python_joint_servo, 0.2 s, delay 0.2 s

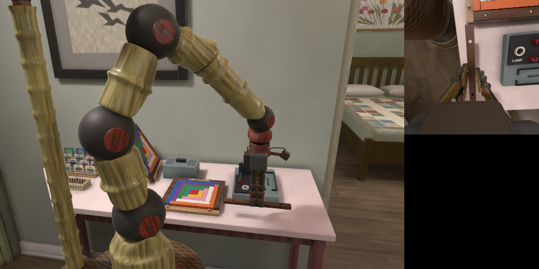R joints 30 -13 33 111 -1 48 -133, 383 -202 83, 0 -1 -100, 97 23 -1, 19. Torso joints 21. Base. Camera -419 -391 596, 85 41 -33, 43 -90 -1
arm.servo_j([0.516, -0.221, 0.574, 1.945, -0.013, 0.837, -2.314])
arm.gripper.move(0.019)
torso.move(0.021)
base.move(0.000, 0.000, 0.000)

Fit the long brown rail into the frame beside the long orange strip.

arm.servo_j([0.305, -0.349, 0.580, 2.084, -0.001, 0.828, -2.117])
arm.gripper.move(0.013)
